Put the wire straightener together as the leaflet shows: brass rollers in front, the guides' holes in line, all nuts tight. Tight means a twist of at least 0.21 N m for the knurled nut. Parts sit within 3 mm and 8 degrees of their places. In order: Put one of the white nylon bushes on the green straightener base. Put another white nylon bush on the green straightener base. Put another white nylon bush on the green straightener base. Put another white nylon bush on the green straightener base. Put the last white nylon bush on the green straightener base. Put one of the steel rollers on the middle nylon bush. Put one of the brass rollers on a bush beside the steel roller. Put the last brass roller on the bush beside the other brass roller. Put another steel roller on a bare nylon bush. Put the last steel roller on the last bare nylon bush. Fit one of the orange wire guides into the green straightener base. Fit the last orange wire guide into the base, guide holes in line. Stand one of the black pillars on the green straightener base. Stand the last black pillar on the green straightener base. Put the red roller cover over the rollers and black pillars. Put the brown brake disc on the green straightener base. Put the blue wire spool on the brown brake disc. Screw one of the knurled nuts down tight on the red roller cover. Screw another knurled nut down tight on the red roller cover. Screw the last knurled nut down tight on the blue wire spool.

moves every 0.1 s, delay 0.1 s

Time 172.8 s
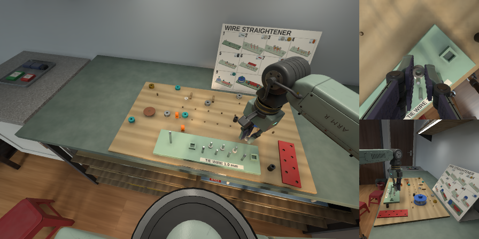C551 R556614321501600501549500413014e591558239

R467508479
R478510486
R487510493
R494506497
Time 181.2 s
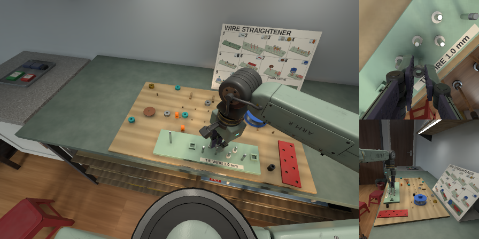C551 R532618316500600500547500412014e591556247

R500500500500501500500
hold
hold
R500502500
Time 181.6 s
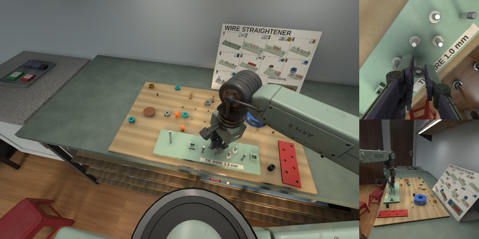C551 R532618315500600500546500411014e591556247

R500503500
R500505500
R500506500
R500507500
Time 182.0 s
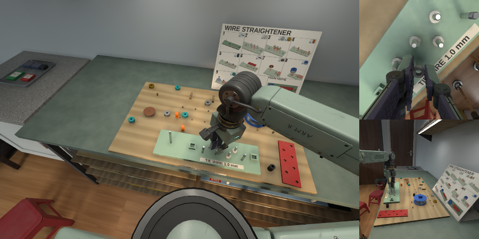C551 R532619315500600500546500411014e591556247

R500508500
R500513500
R500517500
R500514500
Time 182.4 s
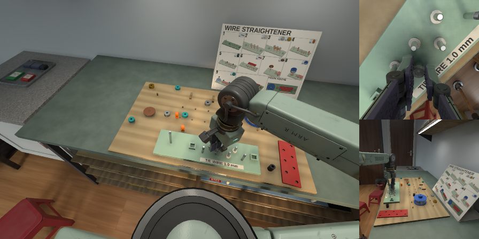C551 R532623315500600500546500411014e591558247

R500508500
R500503500
hold
hold
